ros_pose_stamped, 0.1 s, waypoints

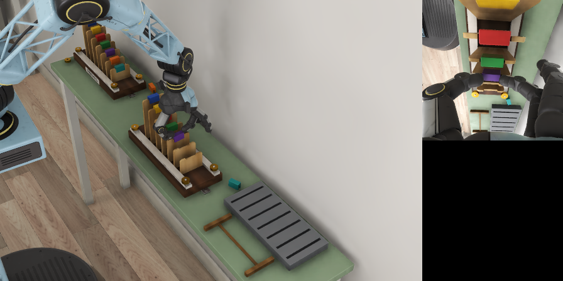R 590 -132 132, 0 0 -100, 100 7 0, 28, tips 0 -29 159, 30 95 175, 0 22 160, -30 95 176. Base. Camera -60 -1420 1284, 40 66 -63, 86 -51 0
pose: {position: {x: 0.5898, y: -0.1321, z: 0.1320}, orientation: {x: -0.681, y: -0.733, z: 0.000, w: 0.001}}
gripper: {position: 0.0284}
thumb: {thumb_x: 0.0000, thumb_y: -0.0294, thumb_z: 0.1590}
index: {index_x: 0.0303, index_y: 0.0950, index_z: 0.1754}
middle: {middle_x: 0.0000, middle_y: 0.0223, middle_z: 0.1604}
ring: {ring_x: -0.0303, ring_y: 0.0953, ring_z: 0.1757}
base: {forward: 0.0000, left: 0.0000, turn_left: 0.000}

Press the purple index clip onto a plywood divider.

pose: {position: {x: 0.5899, y: -0.1325, z: 0.1314}, orientation: {x: -0.683, y: -0.731, z: 0.001, w: -0.004}}
gripper: {position: 0.0139}
thumb: {thumb_x: 0.0000, thumb_y: -0.0084, thumb_z: 0.1468}
middle: {middle_x: 0.0000, middle_y: -0.0076, middle_z: 0.1424}
ring: {ring_x: -0.0303, ring_y: 0.0954, ring_z: 0.1756}
base: {forward: 0.0001, left: 0.0000, turn_left: 0.000}
